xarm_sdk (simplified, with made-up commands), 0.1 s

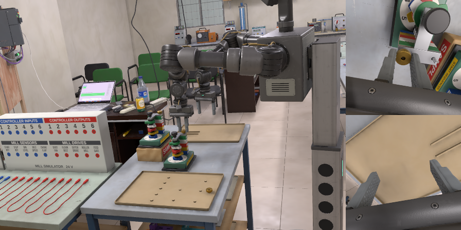R 550 -200 151, 0 0 -100, 99 -14 0, 86. L 529 145 167, 0 0 -100, 99 14 0, 24. Base. Camera -292 1690 746, 47 -84 -27, -88 -46 -12
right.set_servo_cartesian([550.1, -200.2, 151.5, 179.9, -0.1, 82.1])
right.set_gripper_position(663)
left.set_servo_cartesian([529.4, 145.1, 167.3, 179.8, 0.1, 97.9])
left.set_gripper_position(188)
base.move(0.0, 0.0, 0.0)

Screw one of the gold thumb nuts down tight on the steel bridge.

right.set_servo_cartesian([550.4, -199.9, 151.4, 180.0, -0.1, 82.1])
left.set_servo_cartesian([529.4, 145.0, 167.3, 179.9, 0.1, 70.3])
left.set_gripper_position(66)
